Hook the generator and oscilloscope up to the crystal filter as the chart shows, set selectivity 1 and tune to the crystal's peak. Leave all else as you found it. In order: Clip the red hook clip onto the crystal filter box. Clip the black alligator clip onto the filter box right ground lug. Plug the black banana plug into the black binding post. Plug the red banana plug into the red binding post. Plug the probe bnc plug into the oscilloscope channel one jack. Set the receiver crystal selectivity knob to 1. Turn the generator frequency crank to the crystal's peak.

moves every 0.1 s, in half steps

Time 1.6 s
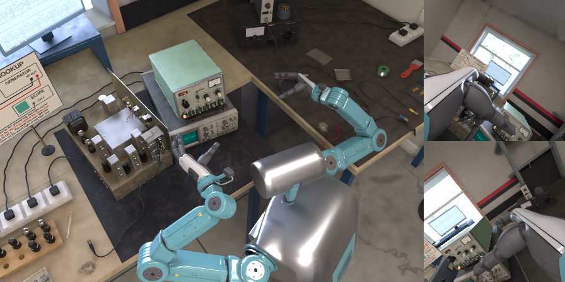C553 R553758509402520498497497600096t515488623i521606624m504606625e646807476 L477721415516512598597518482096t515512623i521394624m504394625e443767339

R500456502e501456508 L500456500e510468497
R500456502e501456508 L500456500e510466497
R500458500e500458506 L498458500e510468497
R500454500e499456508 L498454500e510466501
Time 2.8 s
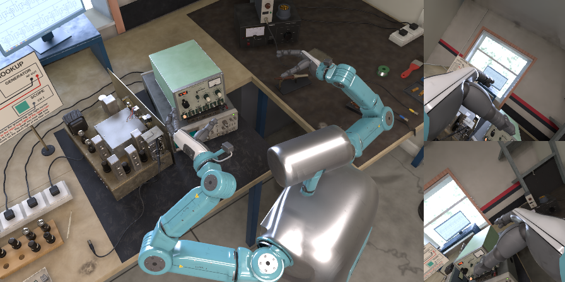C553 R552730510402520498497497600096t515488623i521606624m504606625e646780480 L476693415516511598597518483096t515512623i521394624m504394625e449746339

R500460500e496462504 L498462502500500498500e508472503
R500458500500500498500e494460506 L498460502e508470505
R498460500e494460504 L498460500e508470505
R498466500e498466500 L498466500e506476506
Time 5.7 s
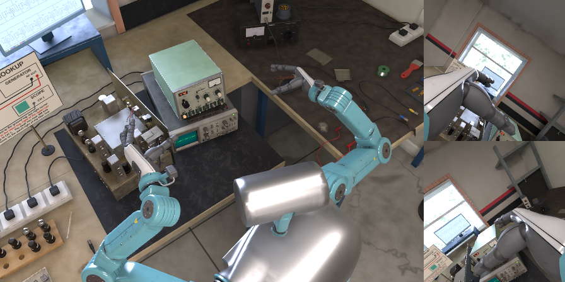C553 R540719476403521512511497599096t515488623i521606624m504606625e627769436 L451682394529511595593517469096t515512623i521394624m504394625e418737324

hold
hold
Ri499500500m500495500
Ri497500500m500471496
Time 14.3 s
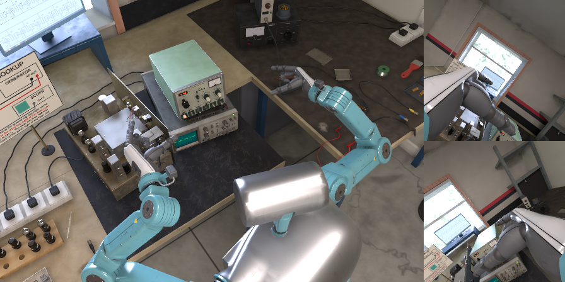C553 R540719476403521512511497599071t515488623i515605624m506543575e627768436 L452682394529511595593517469072t515512623i515395624m506457574e418737324

R513516509498508500500t500502501i500494502 L492516497496502502500t500498501i500508502
R526534520496516498500t500507501i500488501 L481536493490502505500t500493502i500513502
R541552533492526497500t500512501i500486500 L469556490485504509500t500488501i500516497
R551566542490534497500t500513501i500489496 L459570487481506512500t500488501i500512494
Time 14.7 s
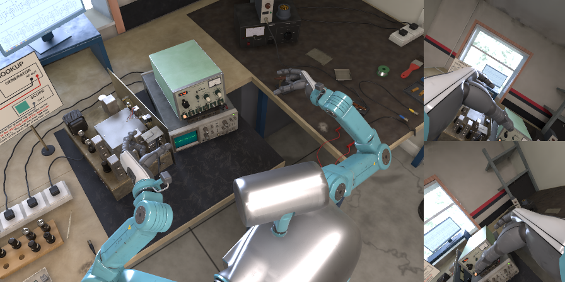C553 R547728482406523525526501597056t515496624i515591625m506543575e628773432 L447691392531521593592519465055t515504625i515412624m506457574e416743320

R556574546490536495500i500490488 L457578487479506514500t500491500i500510486
R556574546490536495500i501488484 L457578487479506514500i501511486
R556574546490538495500t500501497i501490487e509526463 L459578487479506512500t500498497i501510490
R556572546490538497500t500505493i501491494e509520465 L457580487479504512500t500494492i501510496
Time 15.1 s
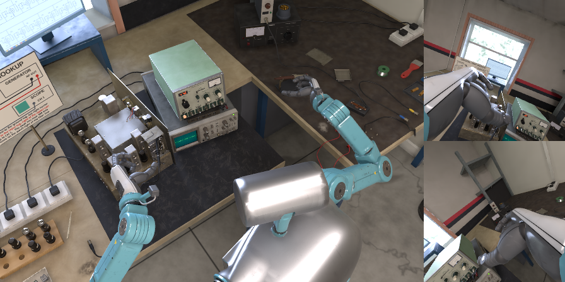C553 R560744493416529547551507586040t516504624i516576608m506543575e629782424 L438709389532537587588522458039t515496624i516426608m506457574e414754307

R556572546490538497500t500511485i501491499 L457580487479504512500t501489485
R556572548490538495500t500511484i500495500 L457578487479506514500t501489484i501506499
R554574548488538495500t501510489i501495500 L457578487479506514500t501491489i501505500
R554574548488538495500t501509495i500496500 L457580487479506512500t501491495
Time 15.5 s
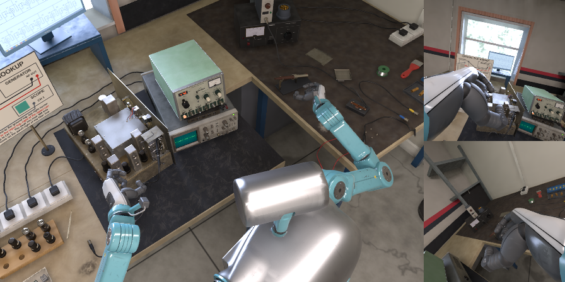C553 R572760504433536565572512568022t516518607i517568608m506543574e629786419 L428726386531553579584523451022t517482607i518433608m506457574e416763295

R556576544488540497500t501510499e500506494 L457580489477506512500t501490499i500502500
R555578538488542499500t500502499i500498499e498504498 L459578489477504512500t500499500i500502499
R552582528486546501500t500503498i501494497m500500498e492506507 L459578489479504512500t500497498i501507497m500500498
R549584516484550501500t500501500i500499500m500501500e487506515 L459580487479506514500t500498500i500501500m500499500
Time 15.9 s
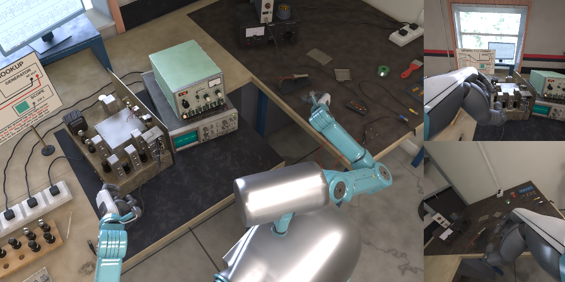C553 R585777511456543579590517540013t517525606i518563606m506543573e629788418 L420744384528568568580522444013t517475606i518438606m506457573e418767285

R544582503482554505500t501503500i500501501e481508520 L457580487479506514500t500497500i499498501
R540578493483556507500t501501500i500501501m500500501e478510522 L457580489479504512500t500500501i500498501m500500501
R537576485481554510500t501505498i501495498m500500498e470518522 L459580489479504512500t501498500i500499500
R534576479481554510500t500502500i500501500m500500501e451542516 L459580489479506514500
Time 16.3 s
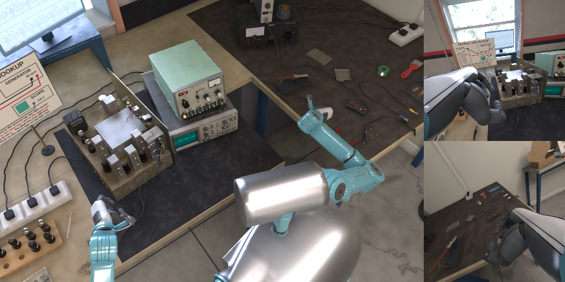C553 R595794510487552584597525500009t518528605i518562607m506544573e624790422 L410762381524580555576521438012t518473606i518435608m506457574e421769278

R532576477481554510500m500500501e439554511 L459582489479506514500t500498500
R528572478483552511500 L459578489479504512500
R525558484487542509500e450536506 L467564491483504509500
R521542488491532507500e413562491 L477546494489504507500
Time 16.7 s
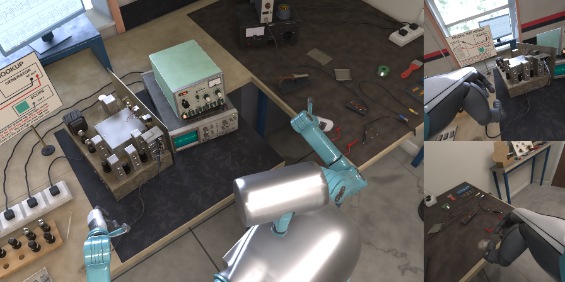C553 R602808505511561579589530465011t517529606i518565608m506543574e612800424 L402777378519588543571517432011t517472606i518435607m506457574e422771276

R509524493494518502500e417558489 L488524495494502504500
R500510496496506500500e459526493
Re492504499
hold
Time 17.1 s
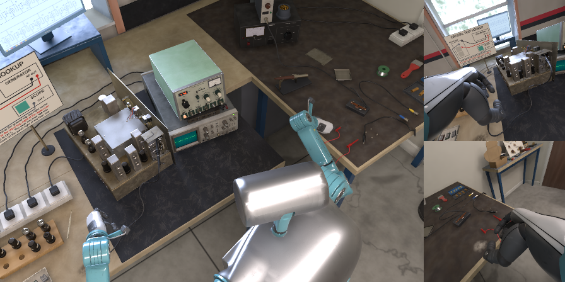C553 R602810504514563576586530459011t517529606i518566608m506543574e601807422 L401779378518589542571517432011t517472606i518435607m506457574e423771275

hold
hold
R513510493494506500500e490506499
R531522488486512501500e476514498
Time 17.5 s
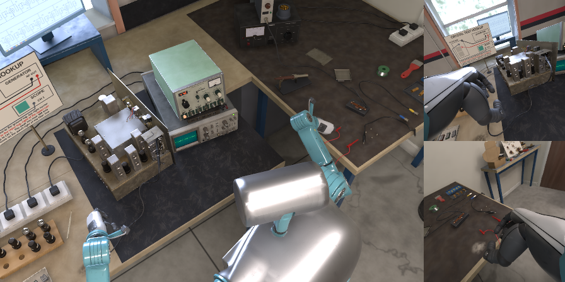C553 R605812503516565574585529456011t517529606i518566608m506543574e601808422 L401779378518589542571517432011t517472606i518435607m506457574e423771275

R547536480476518502500e450522498
R558546475468524501500e434520503
R564552471466528501500e441512511
R566554471466528501500e453502520
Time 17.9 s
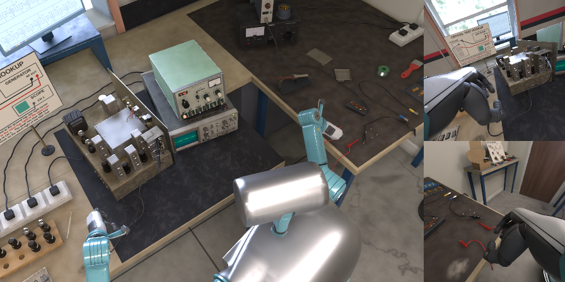C553 R617822497526580554575518436011t517528606i518566608m506543574e589812423 L401779378518589542571517432011t517472606i518435607m506457574e423771276

R566554473466528501500e460494527
R564552475466528501500e464486533
R552542478472522500500e474484532
R539530485480516500500e486486525
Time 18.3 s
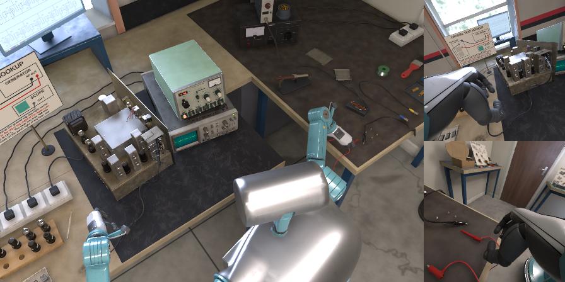C553 R630833491532590529563503422011t517528606i518566608m506543574e582810429 L401779378518589542571517432011t517472606i518435607m506457574e423771275

R521516492490510499500e493492515
R508504497
hold
hold
R511514509e495494508
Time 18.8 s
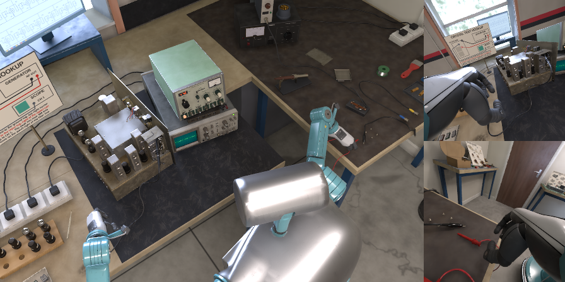C553 R632834491534591526560500420011t517528606i518566608m506543574e581808431 L401779378518589542571517432011t517472606i518435607m506457574e423771276

R524530518e491488519
R532546528e502482524
R534554529
R526548520
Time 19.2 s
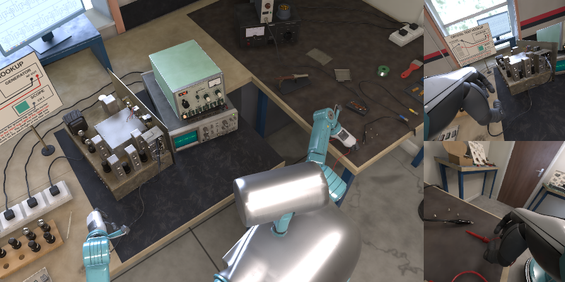C553 R638843496534591525560500420011t517528606i518566608m506543574e582805435 L401779378518589542571517432011t517472606i518435607m506457574e423771275

R511536507
R502524502
R500516500
hold
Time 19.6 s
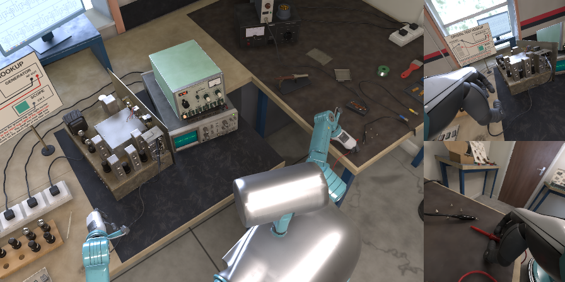C553 R639848497534590526560500420011t518529606i518566607m506543574e583804436 L401779377518589542571517432011t517472606i518435607m506457574e423771275

hold
Rt500500501i499500501
hold
R500508500t500499502
